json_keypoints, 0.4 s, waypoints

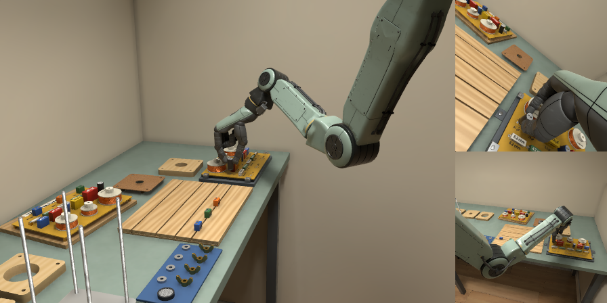R 579 -267 73, 0 1 -100, 99 13 0, 4, tips 20 40 148, 22 72 150, 8 54 76, -13 52 67. Camera 57 906 503, 39 -87 -30, -91 -41 -1
{"arm": {"points": [579.3, -267.4, 193.2, 567.6, -268.1, 73.1, 591.3, -264.9, 73.2], "thumb": [19.7, 39.8, 148.5], "index": [22.0, 71.8, 150.3], "middle": [8.3, 54.0, 75.9], "ring": [-13.4, 51.8, 67.1]}}

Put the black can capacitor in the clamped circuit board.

{"arm": {"points": [579.0, -265.5, 187.4, 569.6, -267.1, 67.4, 589.4, -264.5, 67.4], "thumb": [20.7, 50.3, 145.6], "index": [23.3, 61.7, 147.3], "middle": [8.3, 53.7, 75.9], "ring": [-13.3, 51.9, 67.0]}}
